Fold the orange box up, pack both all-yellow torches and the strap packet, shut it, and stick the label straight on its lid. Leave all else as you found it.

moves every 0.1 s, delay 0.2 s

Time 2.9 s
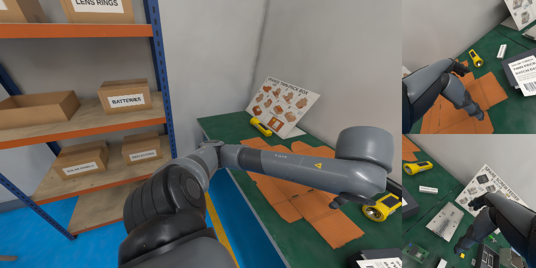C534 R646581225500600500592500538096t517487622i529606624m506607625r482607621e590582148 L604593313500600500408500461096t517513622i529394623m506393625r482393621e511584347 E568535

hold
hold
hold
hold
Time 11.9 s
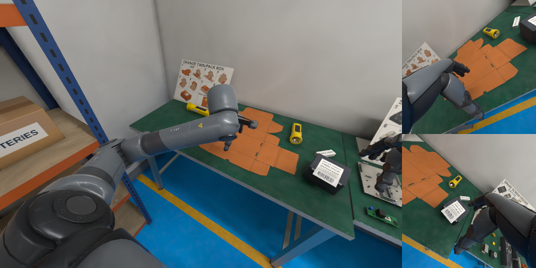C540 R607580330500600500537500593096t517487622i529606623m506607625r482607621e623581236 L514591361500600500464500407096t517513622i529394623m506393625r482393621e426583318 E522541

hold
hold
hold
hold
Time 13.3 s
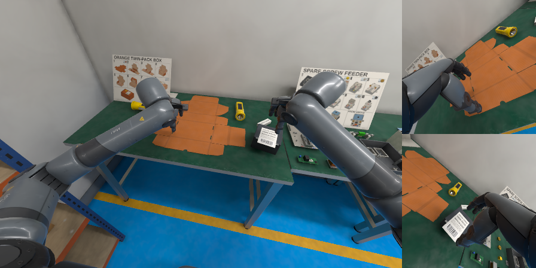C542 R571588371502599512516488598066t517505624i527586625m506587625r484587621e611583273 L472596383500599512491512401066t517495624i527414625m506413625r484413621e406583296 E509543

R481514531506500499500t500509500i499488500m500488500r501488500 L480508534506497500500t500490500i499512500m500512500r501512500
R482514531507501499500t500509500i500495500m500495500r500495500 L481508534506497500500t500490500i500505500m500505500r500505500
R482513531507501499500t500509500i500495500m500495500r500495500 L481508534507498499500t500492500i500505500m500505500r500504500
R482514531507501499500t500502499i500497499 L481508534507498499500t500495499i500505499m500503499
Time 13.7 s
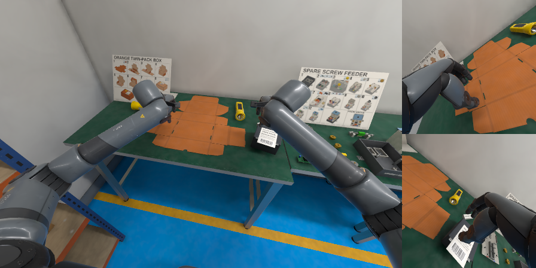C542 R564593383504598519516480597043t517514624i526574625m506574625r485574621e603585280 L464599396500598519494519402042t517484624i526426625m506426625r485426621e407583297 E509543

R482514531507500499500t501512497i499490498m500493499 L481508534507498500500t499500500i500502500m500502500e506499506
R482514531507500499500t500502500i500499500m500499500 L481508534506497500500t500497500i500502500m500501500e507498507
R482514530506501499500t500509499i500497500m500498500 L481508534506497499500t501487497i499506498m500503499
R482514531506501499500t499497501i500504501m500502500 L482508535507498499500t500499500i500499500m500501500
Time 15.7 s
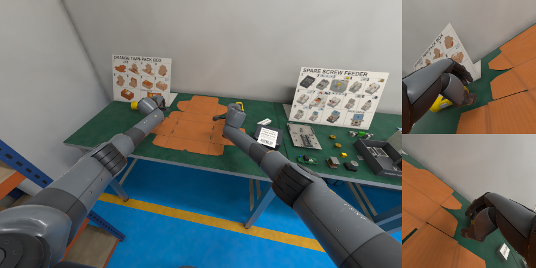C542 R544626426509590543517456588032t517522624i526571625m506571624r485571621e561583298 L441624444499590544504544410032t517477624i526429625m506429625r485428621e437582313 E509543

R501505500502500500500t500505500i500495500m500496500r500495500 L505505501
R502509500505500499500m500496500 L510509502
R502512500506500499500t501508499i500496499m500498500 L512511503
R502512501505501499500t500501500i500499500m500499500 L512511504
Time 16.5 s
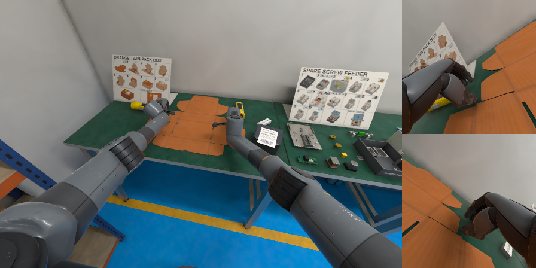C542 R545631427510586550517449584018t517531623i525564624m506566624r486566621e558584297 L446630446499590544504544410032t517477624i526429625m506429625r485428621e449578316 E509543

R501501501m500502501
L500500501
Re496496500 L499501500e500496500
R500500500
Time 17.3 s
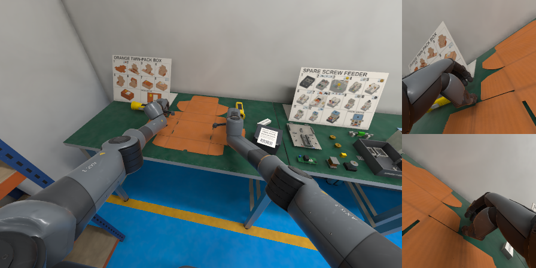C542 R545632427510586550517449584022t517528623i525566624m506566625r486566621e557584298 L446630446499590544504544410032t517477624i526429625m506429625r485428621e450578317 E509543

hold
R500500500 L500501500
R500501501 L501500501500499497500
L501501500500500500500
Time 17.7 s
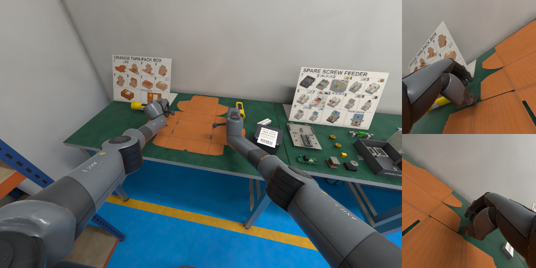C542 R545631427510586550517449584022t517528623i525566624m506566625r486566621e557584298 L446630446499590544504544410032t517477624i526429625m506429625r485428621e450577317 E509543

R500501500 L500501499
Rt500499501 L500502499500501502500
hold
hold
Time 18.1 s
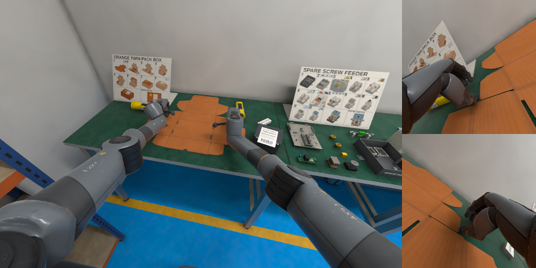C542 R545631427510586550517449584021t517528623i525566624m506566625r486566621e557583298 L446630446498590544504544410032t517477624i526429625m506429625r485428621e450578317 E509543

Rt499498501
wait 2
Rt500497500
L500501501
Lt500501500
Rt500496500 L500502500
hold
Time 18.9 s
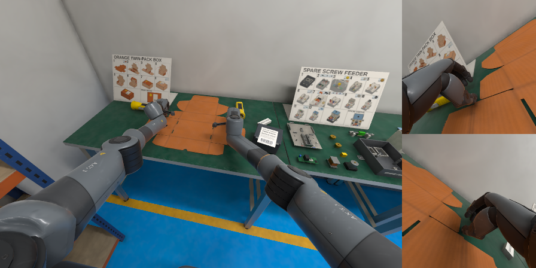C542 R545631427510586550517449584021t517529623i525566624m506566625r486566621e557583298 L446630446498590544503544410031t517477624i526429625m506429625r485428621e449577317 E509543

L500501500
R500502501
Rt499496501
hold
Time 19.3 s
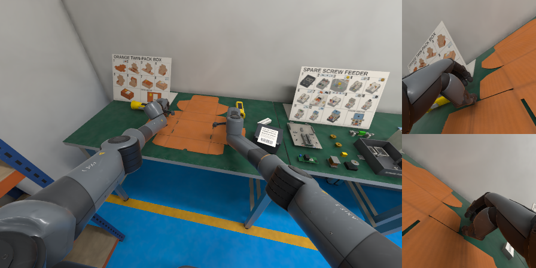C542 R545631428510586550517449584022t517528623i525566624m506566625r486566621e557583298 L446630446498590544503544410031t517477623i526429625m506429625r485428621e449577317 E509543

Lt500502500
R500502499
R496502495
R492502492
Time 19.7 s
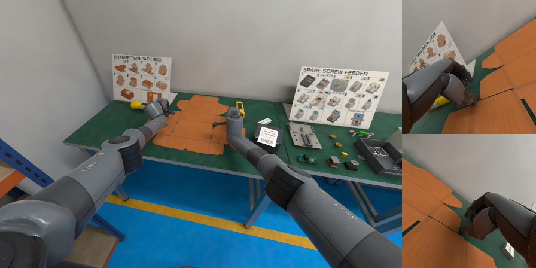C542 R545631427510586550517449584021t517528623i525566624m506566625r486566621e557583298 L446630446498590544503544410032t517477623i526429625m506429625r485428621e450577317 E509543

R493502494500499500500
hold
hold
Lt501502501
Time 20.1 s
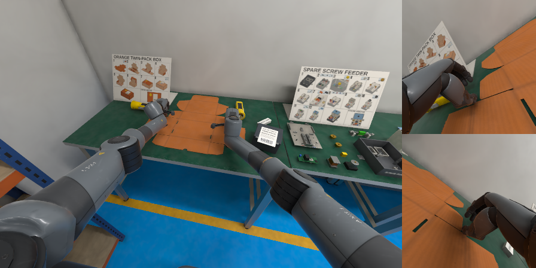C542 R543631425510586551516449584021t516528623i525566624m506566625r486566621e561586297 L446630446498590544503544410032t517477623i526429625m506429625r485428621e449577317 E509543

R499502499t501495501 L500505498499500500500
R497502493 L501509493498500499500e473510494
R495502488 L496503490500499499500e456517488
R494503485t500495501 L491498488502499500500t501509502e458518484
R493503481 L489498483t500509502
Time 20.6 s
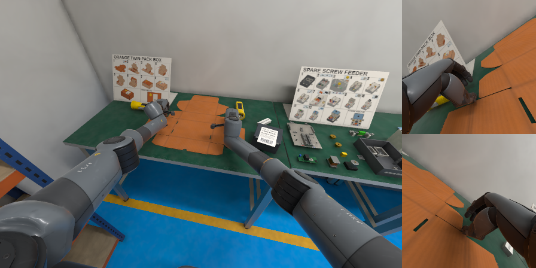C542 R542631423510586551516448584022t517528623i525566624m506566625r486566621e564589295 L446631445499591542504542409026t517471623i526429625m506429625r485428621e439581315 E509543

R493502477t500494501 L491499478t499508501
R496502484 L494500484
Rt499493501 Lt498506500
hold
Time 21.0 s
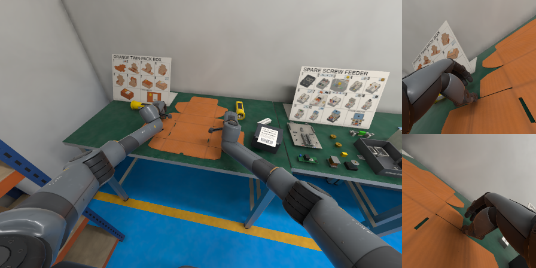C542 R539631415510586551516449584021t517529623i525566624m506566625r486566621e571594290 L443630437498590544504544410032t518478624i526429625m506429625r485428621e425586307 E509543

Rt499494501
R500503499500501500500 L499502499t498502500
R497503490 L496502492
R493504481500501500500 L493503484500501500500t498502500
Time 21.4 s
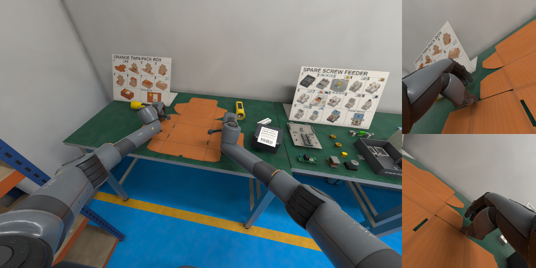C542 R539631414510586551517449584022t517528624i525566624m506566625r486566621e571594290 L442630436498590544504544410034t517480624i526429625m506429625r485428621e424586307 E509543

R492506477t499493501 L490505477t499502500
R492509477 L489506475
R493511477 L489508475500499500500
R493512477t498490502 L489510475
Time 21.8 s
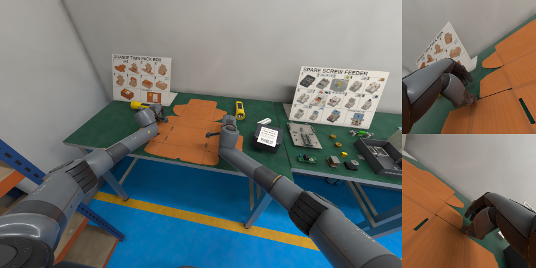C542 R536631407510586551518448584020t517530623i525566624m506566625r486566621e574599285 L440630429499590544503544410031t517477623i526429625m506429625r485428621e414589300 E509543

R493512477t498487502 L489511475t498507501
R493513477499499499500t497483503 L489511475t498510501
R493514477t497480503 L488512474t497513502
R493515478t497477503 L488513474499499501500t497515502
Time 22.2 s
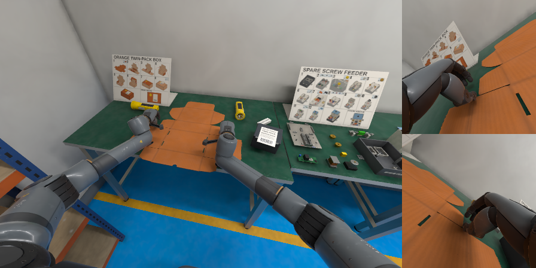C542 R532633396510585552517448583012t518537622i525566624m506566625r486566621e577604280 L436631417499589545504545411025t518470622i526429625m506429625r485428621e405591291 E509543

R494515480t497474503 L488514476t496518502
R495515483t496470504 L489514479t495520502
R496515487t496467504 L490515483t495523502
R497515490498500500500t495465504 L492514487t494525503
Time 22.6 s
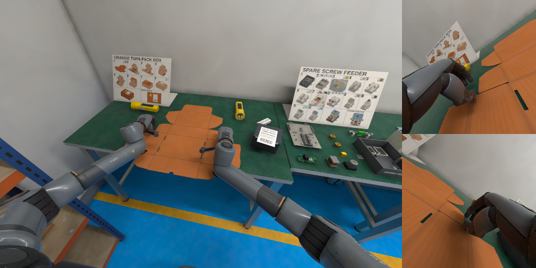C542 R529633388510585552517447583010t519540620i525566624m506566625r486566621e579608275 L432632407498589545505545411022t519467621i526429625m506429625r485428621e399592282 E509543

R498515491t495462504 L493514490t493528503
R499514492498500499500t495460504 L494514491t493529503
R499514493t495458503 L494514491t493531502
R499515493t494457502 L494514492t493531501
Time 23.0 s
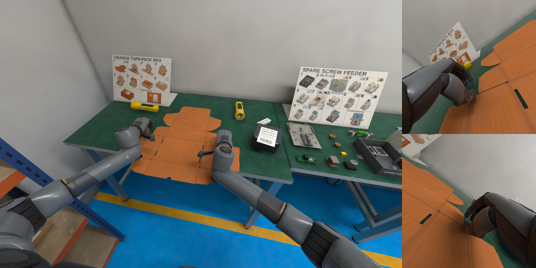C542 R527633384509585552517447583012t519538621i525566624m506566625r486566621e579609273 L431631402499589545505545411024t518469622i526429625m506429625r485428621e396591278 E509543

R500515495t494457501 L494514494t493532500
R500515497t494457500 L495514496t493532500
R501516498 Lt493531500
Lt494530499
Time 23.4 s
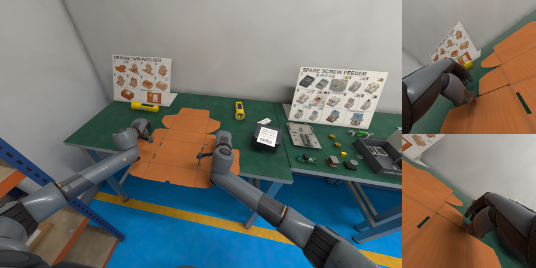C542 R527632383509585552517447583017t518533623i525566624m506566625r486566621e579610272 L430631400499589545505545411029t517474623i526429625m506429625r485428621e394591276 E509543

Lt494530499
Rt495462500
L496516498498499501500
R501515498497499498500t494463500 L493514496t494529498
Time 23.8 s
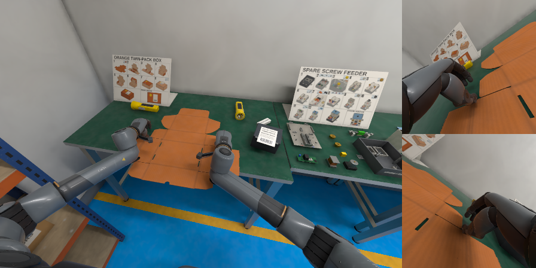C542 R527632382509585552517447583018t518531623i525566624m506566625r486566621e579610272 L430630400499589545505545411031t517477624i526429625m506429625r485428621e394590276 E509543

R500513498496498497500 L491513495497499502500
R500512498t494465499 L492513496t494526498
R501512497t494468499 L494512498t493523498
R502512496498501499500 L495511498t493519498
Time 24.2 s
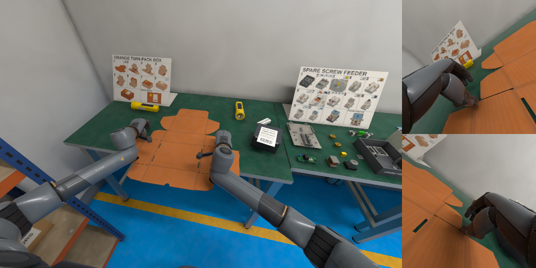C542 R526631381509586551514449585023t518527624i525566624m506566625r486566621e580609272 L429630398497590543506543410038t517483624i526429625m506429625r485428621e393589275 E509543

R502511497t494472500 L496511498t494516498
R502511497t494475500 L497510498t494512499
R502511497t494477499 L497508499500501501500t494509499
R503510497499501498500t494479499 Lt495507499
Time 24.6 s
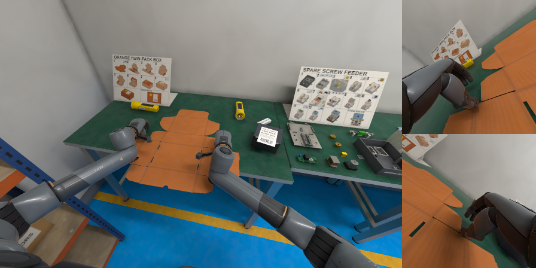C542 R526630380509586550515449585027t517523624i525566624m506566625r486566621e580610271 L429629397497590543506543410039t517485623i526429625m506429625r485428621e392588274 E509543

Rt494480500 L496507499t495506499
Rt494483500 L497506499t495504500
R503509499t494485500 Lt496503500
Rt494486500 Lt497502500
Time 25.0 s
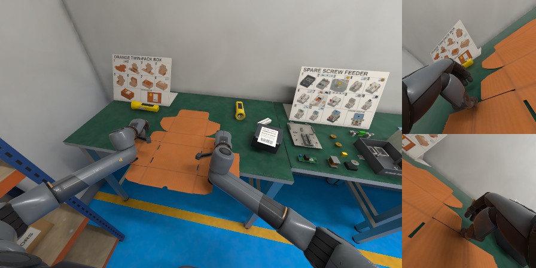C542 R526630379510586550516449585027t517522624i525566624m506566625r486566621e580610270 L429630396497590543505543410037t515483622i526429625m506429625r485428621e392588273 E509543

Rt494487500 Lt498501501
Rt494488501 Lt499500501
Rt494489501 Lt499499501
R504509500t495490501 Lt500499501
R505507500499500500500t498495501i500498500m500497500r500497500 L501502500t500504501i500495500m500495500r500496500
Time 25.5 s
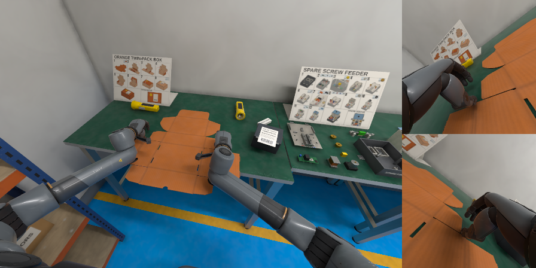C542 R526630379510586550516449585026t516523624i525566624m506566625r486566621e580610270 L429630396497590543505543410035t515480623i526429625m506429625r485428621e392588273 E509543

R509499501497498503500t500503500i500496500m500495500r500496500 L505491492501500500500t501511501i501490500m500489500r499490500
R514490502495496507500t500505500m500496500 L512479482502499499500t501520500i501485500m500485500r499487500
R516486504492495512500t501507500 L524482471503499500500t502519499i501486500m500485500r499486500
R514488506489495515500t501504500i500501500 L533492464t501509500r499490500e499508484
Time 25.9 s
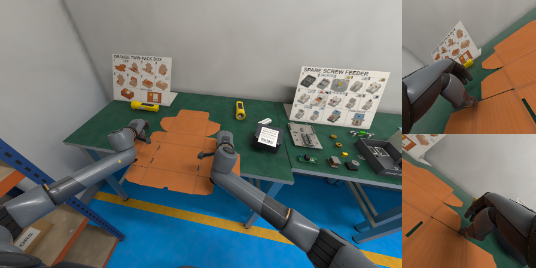C542 R529629378504589546516454588021t516525624i525563625m506562625r486563621e584609268 L431626391497590544506544410053t515489624i527420625m506419625r484420621e390587269 E509543

R514491509488495516500t501507498i500496499m500498499 L537500462502499500500t501501500e502511485
R514493510488495516500t500503500i500499500m500499500 L538502463502499500500
R514494509488496517500t500506498i500497499m500498499 L539502462502500500500
R512494509489497517500t501510497i500496499m500498499 L539501462502500500500
